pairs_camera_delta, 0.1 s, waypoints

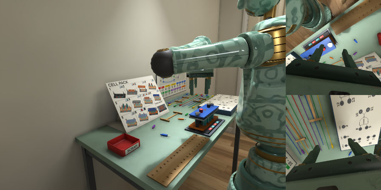R 459 -65 1212, 5 97 23, 74 12 -66, 92. L 269 -14 748, 5 97 22, -100 6 -3, 60. Base. Camera 388, -5 -97 -22

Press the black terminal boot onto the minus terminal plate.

done
